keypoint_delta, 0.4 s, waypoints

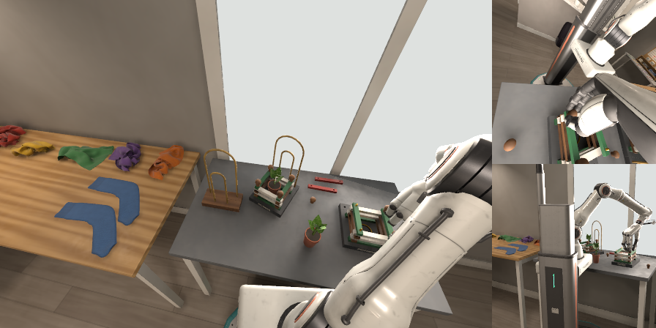R 537 648 313, 0 100 -1, -75 -1 -66, 17, tips 24 50 176, 34 83 178, 9 94 180, -15 61 79, -31 60 72. Base. Camera 792, 0 70 71, 100 0 0

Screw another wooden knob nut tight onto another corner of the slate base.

R497500503497500520503500479t497492501i499512500m500500499r500496511l501497509 B500500500
